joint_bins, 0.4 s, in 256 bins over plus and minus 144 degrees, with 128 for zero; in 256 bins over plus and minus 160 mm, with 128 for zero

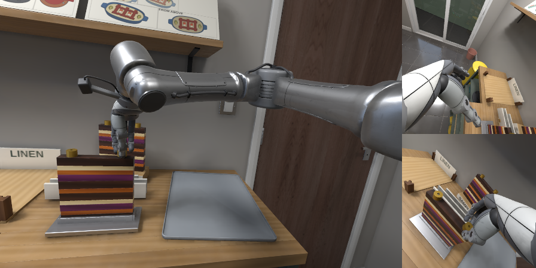R joints 87 52 -77 115 60 -92 101, 673 -123 217, -1 -1 -100, 95 -32 -1, 21, tips 15 31 134, 26 69 135, 6 68 135, -11 64 131. L joints 92 82 -59 125 -108 88 -22, 575 230 370, 64 -49 -59, -36 -87 33, 104, tips 9 10 133, 25 -112 135, 7 -113 135, -11 -113 131. Torso joints 717. Base. Camera 195 89 386, 66 -72 -21, -72 -69 9

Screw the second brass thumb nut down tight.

124 135 132 126 139 153 82 77 128 126 129 128 129 128 128 131 128 128 134 128 128 128 128 128 128 128 128 255 128 128 128 128 128 128 128 128 128 128 128 128 128 128 128 128
